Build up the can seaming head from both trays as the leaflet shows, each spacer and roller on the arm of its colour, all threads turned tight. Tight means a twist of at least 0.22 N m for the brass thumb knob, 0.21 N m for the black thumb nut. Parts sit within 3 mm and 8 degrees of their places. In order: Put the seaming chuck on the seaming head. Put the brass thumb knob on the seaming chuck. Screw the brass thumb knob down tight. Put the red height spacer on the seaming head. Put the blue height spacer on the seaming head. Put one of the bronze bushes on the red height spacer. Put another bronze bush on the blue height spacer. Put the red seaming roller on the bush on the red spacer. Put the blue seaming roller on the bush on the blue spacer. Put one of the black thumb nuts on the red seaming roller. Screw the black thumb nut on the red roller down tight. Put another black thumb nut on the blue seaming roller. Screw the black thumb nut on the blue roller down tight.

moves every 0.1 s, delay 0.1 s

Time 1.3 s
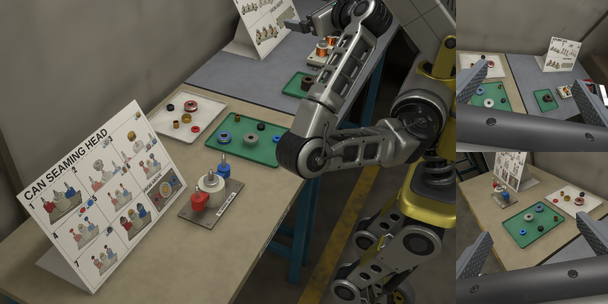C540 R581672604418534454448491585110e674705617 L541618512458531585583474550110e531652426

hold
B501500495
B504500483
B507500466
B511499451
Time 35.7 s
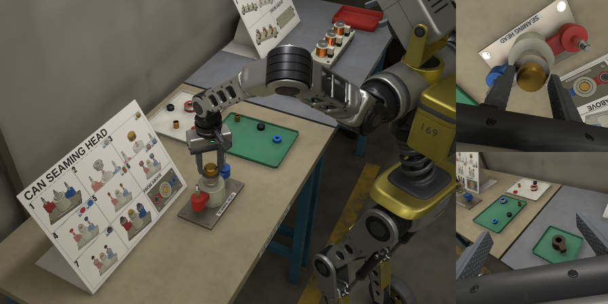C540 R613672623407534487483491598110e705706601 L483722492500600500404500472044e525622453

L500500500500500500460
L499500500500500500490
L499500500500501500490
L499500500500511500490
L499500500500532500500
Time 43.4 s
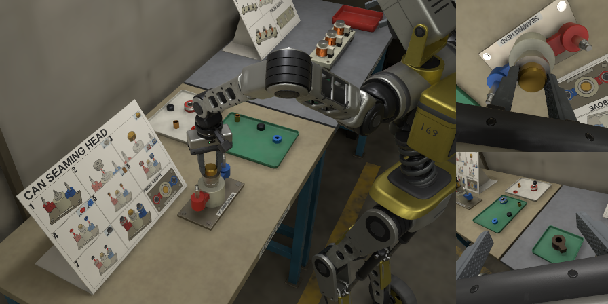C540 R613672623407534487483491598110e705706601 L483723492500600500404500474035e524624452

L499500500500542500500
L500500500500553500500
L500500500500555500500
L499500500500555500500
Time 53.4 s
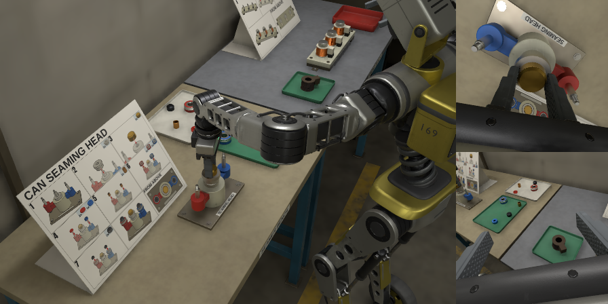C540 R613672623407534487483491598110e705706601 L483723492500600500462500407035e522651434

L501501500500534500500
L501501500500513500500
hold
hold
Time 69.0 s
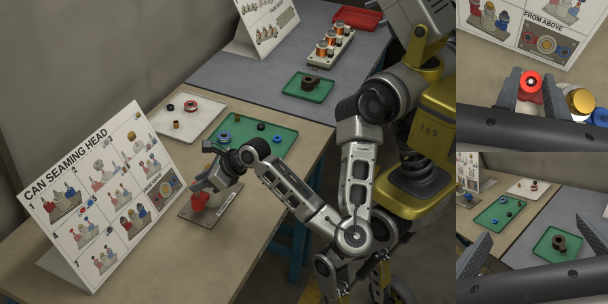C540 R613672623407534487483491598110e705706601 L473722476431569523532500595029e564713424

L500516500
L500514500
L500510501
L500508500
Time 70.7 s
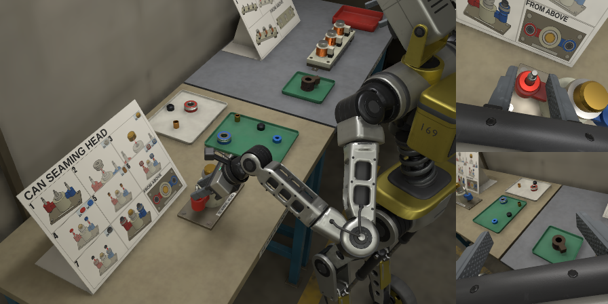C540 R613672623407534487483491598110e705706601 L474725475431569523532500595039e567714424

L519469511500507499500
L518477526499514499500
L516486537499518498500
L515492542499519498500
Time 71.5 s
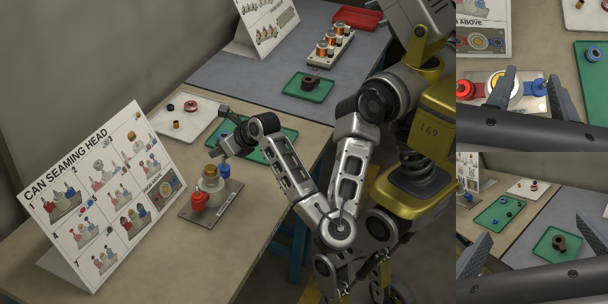C540 R613672623407534487483491598110e705706601 L489711504451572549571500570042e549703422

L519501541499518499504e471486506
L521504541499519499500e471485507
L523507539499519499500e472484508
L525509537499519499500e473482509
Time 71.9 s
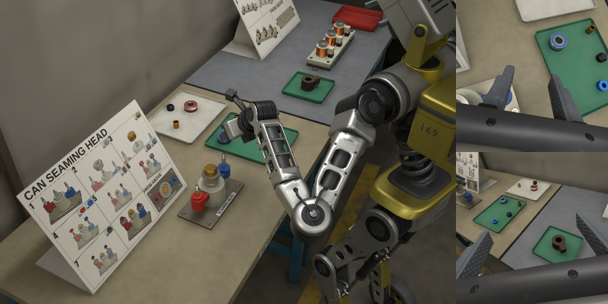C540 R613672623407534487483491598110e705706601 L498713522468574559588500548046e537697425

L526511535499519499504e473479510
L527514534499519499500
L528516532499519499503
L529517530499518500500
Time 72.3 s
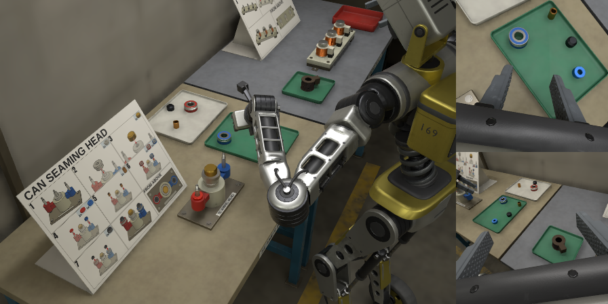C540 R613672623407534487483491598110e705706601 L510719537487576564598500520053e524686431

L529518529499518500500
L529519528498519500500
L529519527498519500500e467442548
L530519527499518500500e473453558
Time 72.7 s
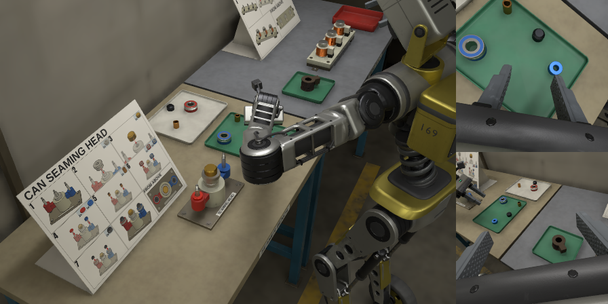C540 R613672623407534487484491598110e705706601 L523727549504578562600500493053e509663447

L529518526499518500500e479464560
L525517523499516500500e486472558
L519516517500513500500e492481547
L512515510500510500500e496488533
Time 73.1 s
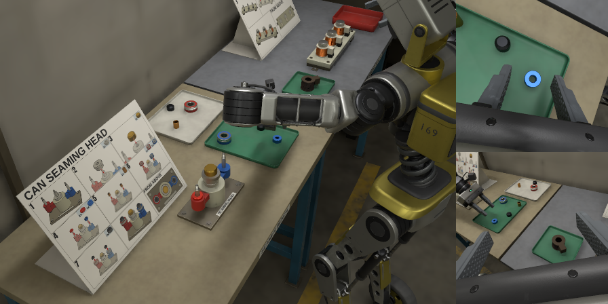C540 R613672624407534487484491598110e705706601 L534735559519579558595500469053e503651471

L505511504500506500500e499492521
hold
hold
hold
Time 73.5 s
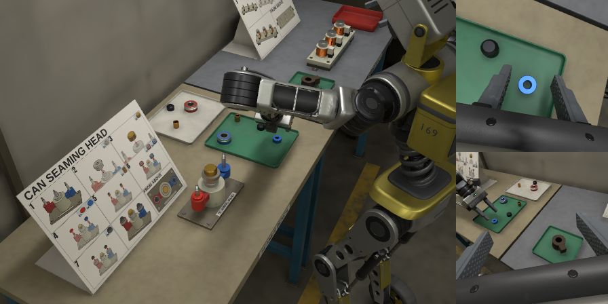C540 R613672623407534487483491598110e705706601 L535738560522579557593500464053e502649476

hold
L500510500500500500488
L500520500
L499524499e495519505
L500522500e497507514
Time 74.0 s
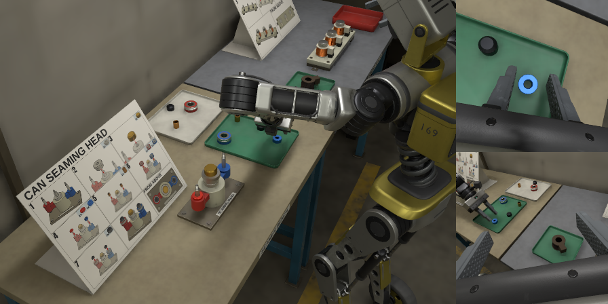C540 R613672623407534487483491598110e705706601 L535743560522579557594500465041e501655477

L501514500e499500515
L501505500
hold
hold
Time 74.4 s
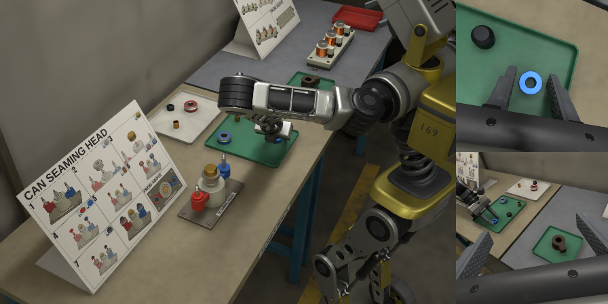C540 R613672624407534487483491598110e705705601 L536748560522579557594500465041e500655481

L500500500500500500460
hold
hold
hold
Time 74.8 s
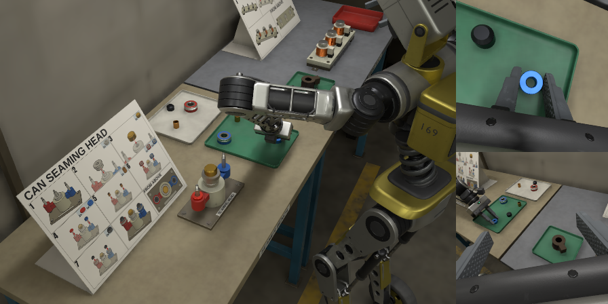C540 R613672623407534487483491598110e705706601 L535748560522579557594500465029e500655481

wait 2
L499490500
L498478498500499500500
L493466493500494501500
L486461486499489501500
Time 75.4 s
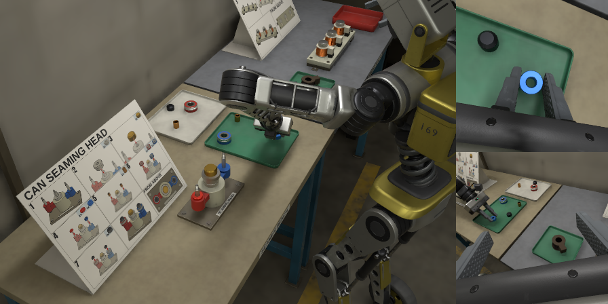C540 R613672624407534487483491598110e705706601 L534740559519579558595500468029e503647478

L479466476499486500500e520465466
L473474469500484500500e523471460
L469481465500483500500
L467484463500483500500
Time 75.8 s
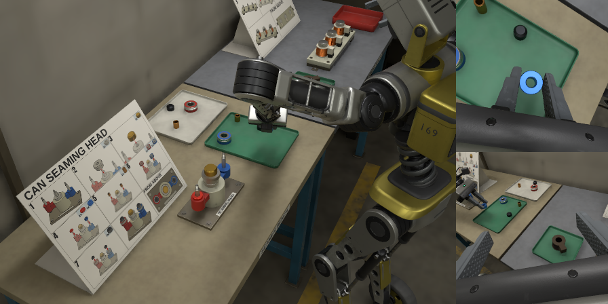C540 R613672623407534487483491598110e705706601 L523727546506579561600500490029e512633461

L467485463500484500500
L467484462499484500500
L467484462499483500500
L466484462500483500500
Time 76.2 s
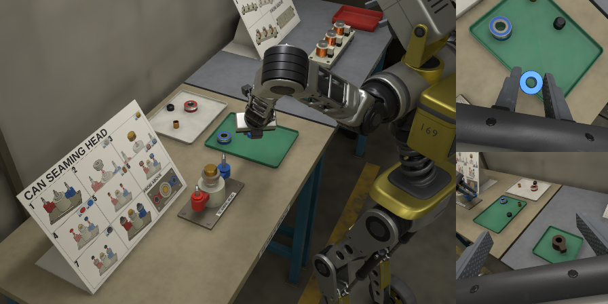C540 R613672624407534487483491598110e705706601 L509720530491579560599500515029e527619455

L466485461500484501500e529473507
L467485462499484501500e525481503
L471487465499486500500e519489497
L475491470500488500500e512495495
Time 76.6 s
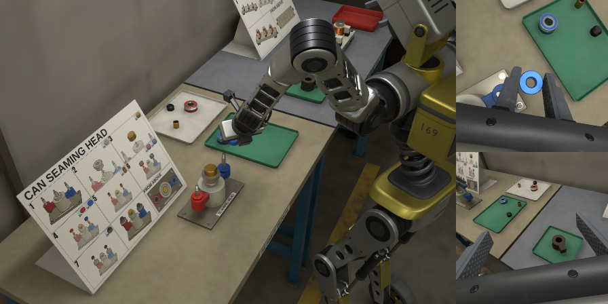C540 R613672623407534487483491598110e705706601 L495714514477579557593500537029e538610456

L483501480500492500500e503504490
L491508489e495509488
L496507495e495507493
hold
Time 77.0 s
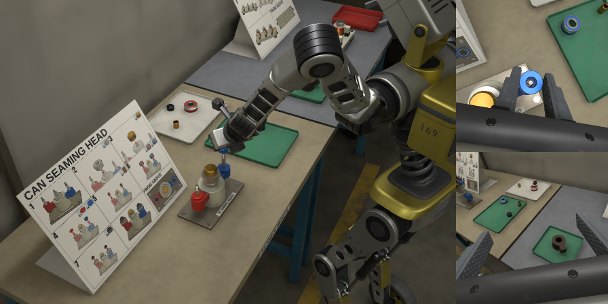C540 R613672623407534487483491598110e705706601 L490716508474579555590500544029e537613452

hold
hold
L501503503
L502506505
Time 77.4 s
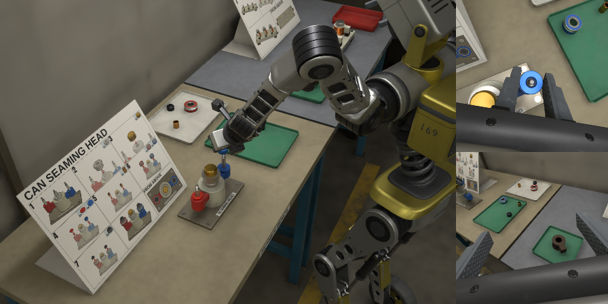C540 R613672623407534487483491598110e705706601 L490716508473579555590500544029e537613452

L502510504
L501513501
L500516500
L500516500
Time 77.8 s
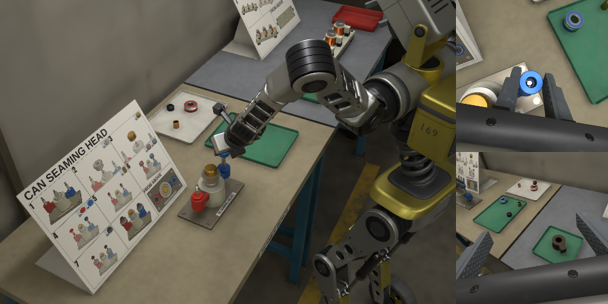C540 R613672623407534487483491598110e705706601 L491722509473579555590500543029e533620446

L500516500
L500516500
L500514500
L500512500
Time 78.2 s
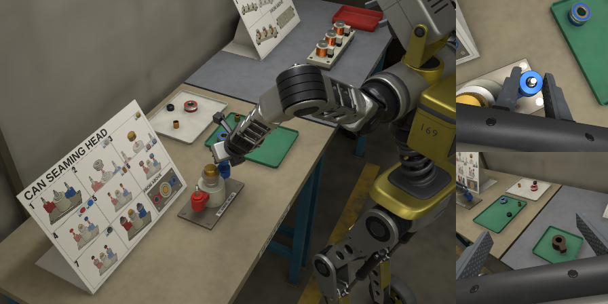C540 R613672623407534487483491598110e705706601 L491728509473579555590500543029e529628441

L500509500
L501506500
L501503500
hold
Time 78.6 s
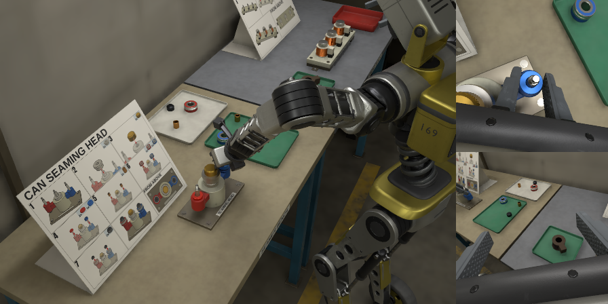C540 R613672623407534487483491598110e705706601 L491731509473579555590500544029e528632438

hold
L500501500500500499510
hold
hold
hold
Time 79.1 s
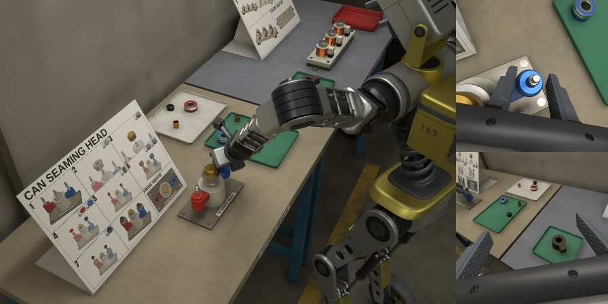C540 R613672623407534487483491598110e705706601 L491731509474579555590500544039e528632439

L500498500
L500495500
L501489498
L503482495
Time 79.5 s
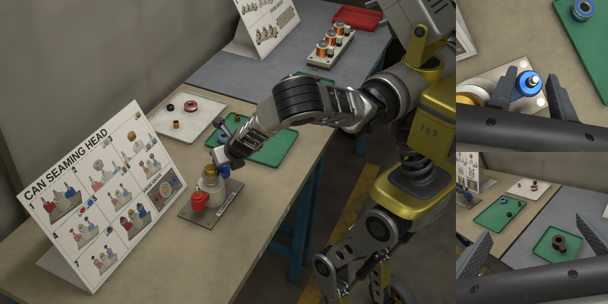C540 R613672623407534487483491598110e705706601 L491729509474579555590500544039e529629440

L505473497500501501500
L508466504501503501500
L509474519501505500500
L508494538501506500500
